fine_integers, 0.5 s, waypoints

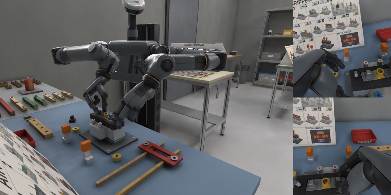R 550 153 107, 19 50 -84, 76 -62 -20, 2, tips 16 32 123, 24 55 125, 6 45 63, -14 43 56. L 571 285 111, -7 -40 -92, -100 1 7, 75, tips 17 0 124, 27 -88 125, 6 -93 124, -13 -40 67. Base. Camera 1068 626 375, -85 -44 -30, -46 89 0
54992,15334,10732,-24538,-10807,-5463,172,1618,3188,12319,2421,5519,12495,560,4501,6317,-1356,4275,5614,57057,28457,11058,19673,-19681,3375,7455,1698,41,12399,2734,-8812,12461,560,-9315,12436,-1308,-3993,6651,0,0,0

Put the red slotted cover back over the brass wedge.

55056,14964,13192,-24597,-10923,-5479,946,1691,2793,12323,2523,6243,12497,560,4342,7188,-1348,4120,6224,57724,39097,6143,18890,-23690,1345,5700,1706,-973,12358,2718,-8346,12457,560,-8471,12438,-1310,-3993,6663,1,0,0
